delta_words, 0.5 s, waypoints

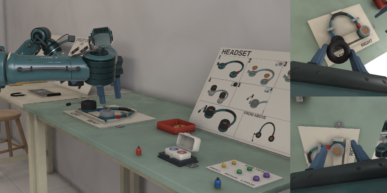R -118 254 1357, 12 99 4, -65 11 -76, 64. L -264 215 1521, 60 80 -3, -4 0 -100, 58. Camera 349, 0 18 98, 100 -1 0

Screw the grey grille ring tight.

R right 36 up 31 near 97 tipaway 4 ccw 23 tipright 17 L right 109 down 29 near 101 cw 9 close 9
